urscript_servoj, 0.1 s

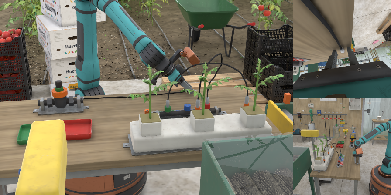R joints -42 -1 117 52 52 -91, 434 524 17, -16 69 -70, -97 -23 0, 32. Camera 1975 479 705, -90 -8 -43, -9 100 -1
servoj([-0.7344, -0.0149, 2.0376, 0.9127, 0.9069, -1.5863])
rq_move(181)

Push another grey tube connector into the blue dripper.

servoj([-0.7354, -0.0158, 2.0393, 0.9123, 0.9065, -1.5850])
rq_move(255)
